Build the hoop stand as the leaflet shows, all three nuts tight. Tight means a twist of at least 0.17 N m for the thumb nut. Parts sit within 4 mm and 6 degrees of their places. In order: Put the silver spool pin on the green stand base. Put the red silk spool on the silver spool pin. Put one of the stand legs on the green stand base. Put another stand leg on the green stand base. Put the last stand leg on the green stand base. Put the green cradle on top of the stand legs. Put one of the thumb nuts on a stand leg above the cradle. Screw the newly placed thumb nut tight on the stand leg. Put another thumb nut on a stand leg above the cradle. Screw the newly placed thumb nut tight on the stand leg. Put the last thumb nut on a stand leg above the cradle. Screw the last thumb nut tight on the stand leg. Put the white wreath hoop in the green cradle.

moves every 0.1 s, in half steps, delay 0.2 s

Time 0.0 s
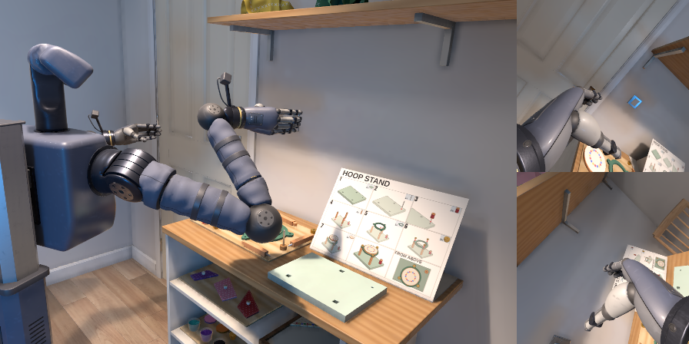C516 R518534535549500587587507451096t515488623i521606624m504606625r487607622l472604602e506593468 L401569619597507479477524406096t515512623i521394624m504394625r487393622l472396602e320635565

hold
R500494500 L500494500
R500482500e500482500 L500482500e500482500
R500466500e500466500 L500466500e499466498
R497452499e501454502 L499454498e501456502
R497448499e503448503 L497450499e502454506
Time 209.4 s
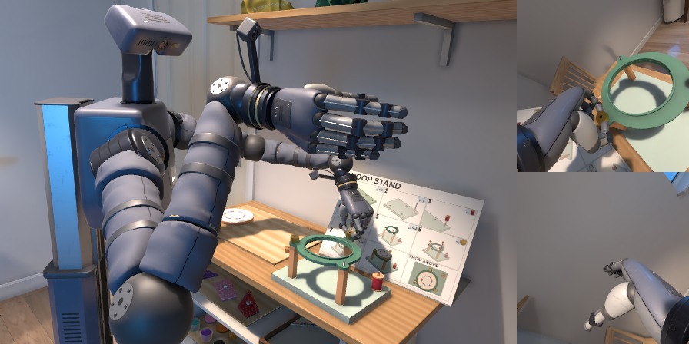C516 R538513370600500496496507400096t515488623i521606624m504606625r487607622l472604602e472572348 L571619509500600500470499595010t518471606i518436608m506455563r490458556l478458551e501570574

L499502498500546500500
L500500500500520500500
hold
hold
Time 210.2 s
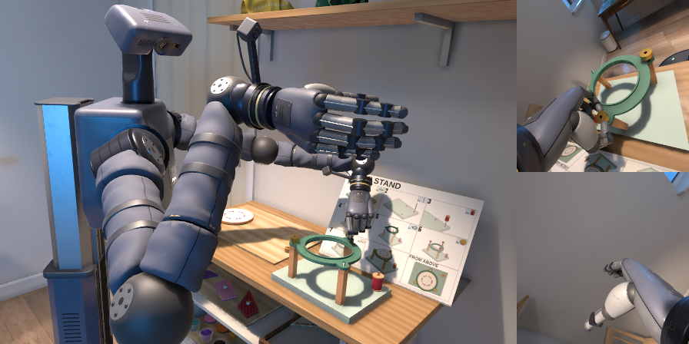C516 R538513370600500496496507400096t515488623i521606624m504606625r487607622l472604602e472572348 L571619508500600500523500597010t518471606i518436608m506455563r490457556l478458551e508569559

L501500502502442499500t500503501i500497500e471508564
L500500504500426500500t500505501i500496500
L499498503499416498500t500506501i499494499m500501503r500501502l500501501
L498498501499414498500t499503499i499496499m500501507r500504504l500500503
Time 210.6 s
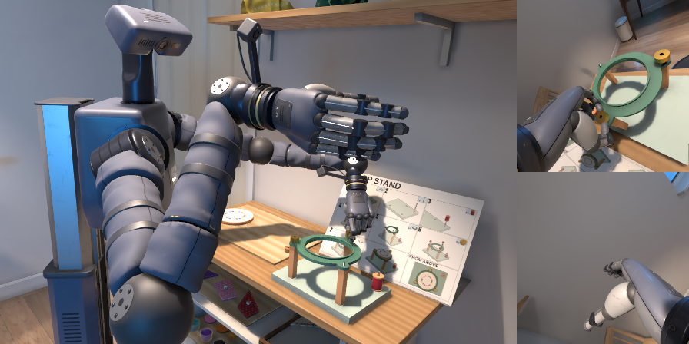C516 R538513370600500496496507400096t515488623i521606624m504606625r487607622l472604602e472572348 L571619508500600501490499599014t518473607i518434608m506455563r490457556l478458551e502570571

L499498498498418501500m500502507r500501505l500501504
L499498498498420501500m500500506r500501503l501503504
L500498500500418500500m500500504r500499504l501502505
L498500501500416500500m500500503r500500504
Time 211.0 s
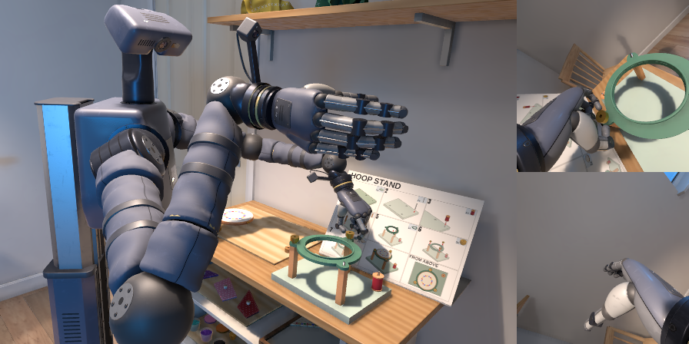C516 R538513370600500496496507400096t515488623i521606624m504606625r487607622l472604602e472572348 L571619509500600501439499579019t517477606i517429607m506457569r490459559l478459554e497570579

L498500501500414500500
L500500500500404500500m500500501r500500502l500500502
L500500500500392500500
L500500500500386500500r500501501
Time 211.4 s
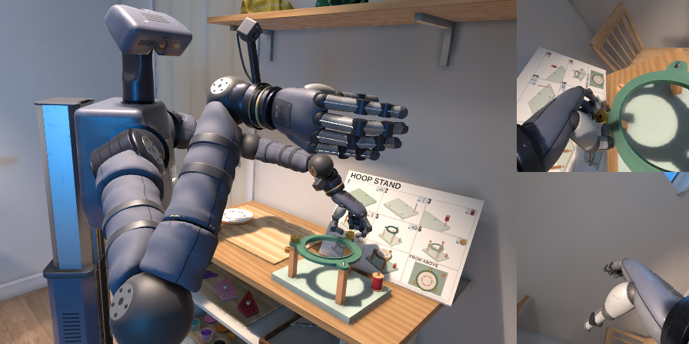C516 R538513370600500496496507400096t515488623i521606624m504606625r487607622l472604602e472572348 L571619509499600500404499528019t517477606i517429607m506457573r490459564l479461558e497570579

L500500500502386499500r500501501
L499500498503400501500e534508410
L497500499503420501500
L498500501503452501500
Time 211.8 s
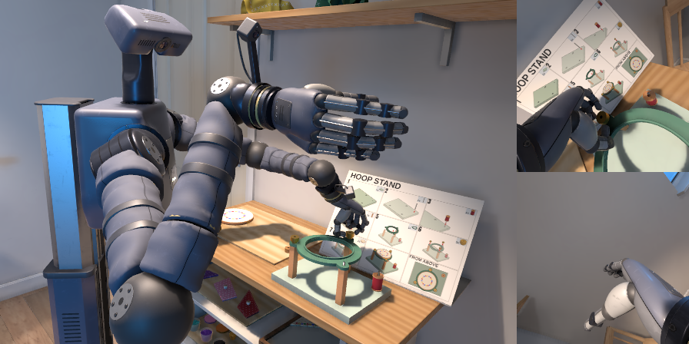C516 R538513370600500496496507400096t515488623i521606624m504606625r487607622l472604602e472572348 L571619509500600499414500448019t517477606i517429607m506457574r490460566l478461560e504575564

L498500501501482502500
L498500501
hold
hold
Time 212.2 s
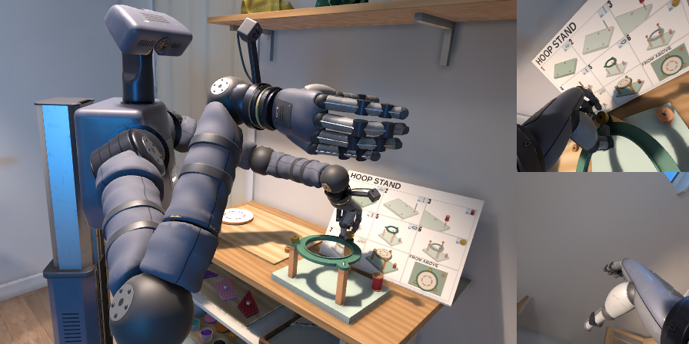C516 R538513370600500496496507400096t515488623i521606624m504606625r487607622l472604602e472572348 L571619509500600500441500420019t517477606i517429607m506457574r490460566l478461560e507575553

hold
L500502500500498500500t500495500i500505500
L499502503500494500500
Li500505500
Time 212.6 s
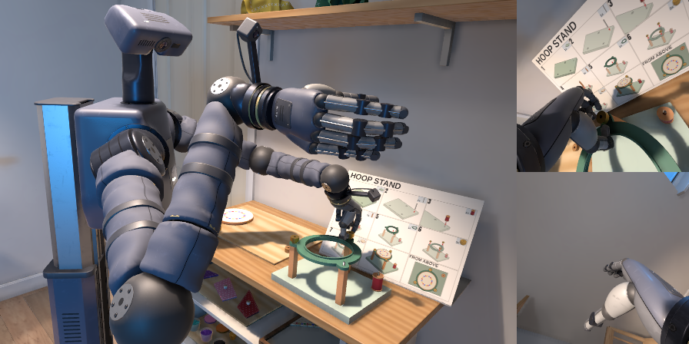C516 R538513370600500496496507400096t515488623i521606624m504606625r487607622l472604602e472572348 L570619509500600500441500419018t517476606i517430607m506457574r490460566l478461560e507575553

L500500500500500500500t501498500i501505500
Li501505500
L500500500500506500500t500502500i500501500
L500500500500524500500t500499499i500502499m500500499r500500499l501500499
